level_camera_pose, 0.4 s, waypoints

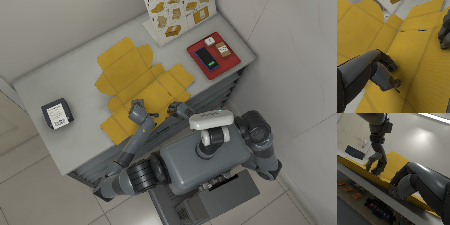R 65 1531 543, -62 72 31, -54 -68 50, 0, tips 17 37 123, 24 51 123, 6 51 125, -13 51 121. L -87 1548 540, 3 99 -13, 15 -13 -98, 33, tips 17 -22 123, 26 -71 125, 6 -71 124, -15 -72 121. Base. Camera 1572, 3 94 33, 100 -4 0
R516883386438572531446432550000t500500500i500500500m500500500r500500500 L478887385503599487515487402033t500500500i500500500m500500500r500500500 B500500500

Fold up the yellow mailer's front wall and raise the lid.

R514880389453588506434461564000t505527488i500493497m500490495r501493496 L478888385503599486515486402034i500499500
